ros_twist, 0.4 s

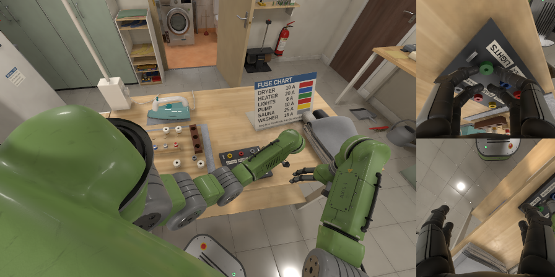R 511 -138 158, 0 0 -100, 0 100 0, 126, tips 18 -74 147, 18 74 147, -18 74 147, -18 -74 147. L 558 88 34, -3 29 -96, -100 -9 0, 24, tips 18 21 146, 18 -19 146, -18 -11 143, -18 11 143. Base. Head 37 53. Camera 94 44 766, 48 37 -80, 60 -80 0

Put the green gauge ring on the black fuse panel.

right_twist: {linear: {x: 0.001, y: -0.001, z: 0.000}, angular: {x: 0.00, y: 0.00, z: 0.00}}
right_gripper: {position: 0.126}
right_thumb: {thumb_x: 0.000, thumb_y: 0.000, thumb_z: 0.000}
right_index: {index_x: 0.000, index_y: 0.000, index_z: 0.000}
right_middle: {middle_x: 0.000, middle_y: 0.000, middle_z: 0.000}
right_ring: {ring_x: 0.000, ring_y: 0.000, ring_z: 0.000}
left_twist: {linear: {x: -0.009, y: 0.064, z: 0.075}, angular: {x: -0.05, y: 0.00, z: -0.14}}
left_gripper: {position: 0.074}
left_thumb: {thumb_x: 0.001, thumb_y: 0.046, thumb_z: 0.000}
left_index: {index_x: 0.000, index_y: -0.050, index_z: 0.000}
left_middle: {middle_x: 0.000, middle_y: -0.063, middle_z: 0.005}
left_ring: {ring_x: 0.000, ring_y: 0.063, ring_z: 0.005}
cmd_vel: {linear: {x: 0.000, y: 0.000}, angular: {z: 0.000}}
head: {pan: 0.00, tilt: 0.00}
